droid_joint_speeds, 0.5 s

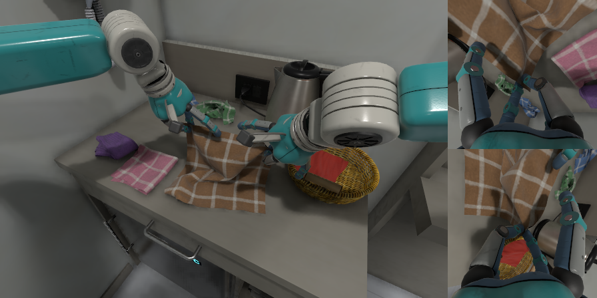R joints 59 25 -85 91 27 -53 120, 488 -4 248, 52 33 -79, 82 -45 35, 0, tips 0 -6 123, 75 0 122, 0 8 123, -75 0 122. L joints 40 35 -48 88 42 -67 34, 535 185 249, 38 -18 -91, -88 23 -41, 0, tips 0 7 125, 76 0 121, 0 -5 127, -75 0 122. Torso joints 560. Base. Head 13 41. Camera 158 18 531, 73 16 -66, 22 -98 0

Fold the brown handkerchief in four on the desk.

[-0.02, -0.04, 0.02, -0.01, -0.08, -0.10, 0.07, 1.00, 0.000, 0.000, 0.000, 0.000, 0.000, 0.000, 0.000, 0.000, 0.000, 0.000, 0.000, 0.000, 0.03, -0.01, 0.00, -0.07, 0.05, 0.06, -0.10, 1.00, 0.000, 0.000, 0.000, 0.000, 0.000, 0.000, 0.000, 0.000, 0.000, 0.000, 0.000, 0.000, 0.000, 0.000, 0.000, 0.000, 0.00, 0.00]
